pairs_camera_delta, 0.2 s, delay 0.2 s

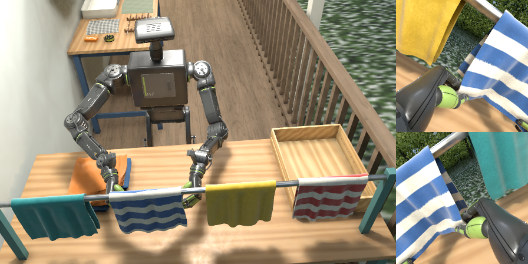R -268 289 1406, 83 56 -8, -46 59 -66, 0, tips 16 40 126, 21 54 126, 5 50 127, -13 47 122, -27 49 109. L -80 285 1420, -76 65 -10, -55 -55 63, 0, tips 16 -39 125, 21 -52 126, 5 -50 127, -13 -47 122, -28 -49 109. Base. Camera 2119, -3 -75 -66

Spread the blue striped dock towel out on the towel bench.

R: position x=-1 y=-21 z=+11 rotation rx=+8.9 ry=+1.2 rz=-2.9 grip=+1 thumb thumb_x=+5 thumb_y=+43 thumb_z=-24 index index_x=-3 index_y=-24 index_z=-11 middle middle_x=+0 middle_y=-14 middle_z=-8 ring ring_x=+0 ring_y=+0 ring_z=+0 little little_x=-1 little_y=+0 little_z=+0 | L: position x=+0 y=-23 z=+9 rotation rx=+8.7 ry=-2.4 rz=+3.3 thumb thumb_x=+5 thumb_y=-41 thumb_z=-23 index index_x=-2 index_y=+23 index_z=-12 middle middle_x=+0 middle_y=+15 middle_z=-8 ring ring_x=+0 ring_y=+0 ring_z=+0 little little_x=+0 little_y=+0 little_z=+0 | base forward=+0 left=+0 turn_left=+0.0
